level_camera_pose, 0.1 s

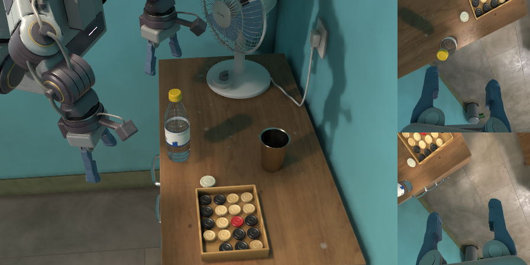R -183 582 582, 12 99 4, -20 6 -98, 72. L -84 547 841, 0 100 0, -60 0 -80, 72. Base. Camera 896, -1 67 74, 100 2 0
R454646396512599504480506402072 L479637460500600500440500420072 B500500500

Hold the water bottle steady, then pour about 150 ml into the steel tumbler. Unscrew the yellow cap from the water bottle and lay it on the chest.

R463653400525596510494512401072 L480639464500600500414500449072
